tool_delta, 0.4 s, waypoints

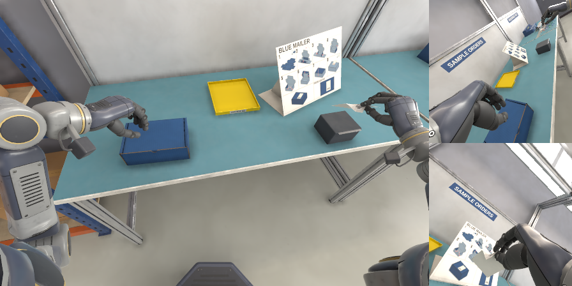R 470 390 451, -15 51 85, -9 -86 50, 0, tips 14 43 123, 24 52 125, 6 53 124, -10 43 55, -22 42 51. L -195 367 332, 18 95 25, -55 31 -78, 10, tips 15 -34 125, 21 -59 125, 4 -60 125, -12 -60 122, -28 -62 109. Base. Head 0 52. Camera 1535, 0 79 62, 100 0 0

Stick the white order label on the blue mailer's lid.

R592521535496496501500t502508497i498495497m500496498r500500500l500500500 L500500500500500500499t500500500i500500501m500499500r500500500l500500500 B500500500
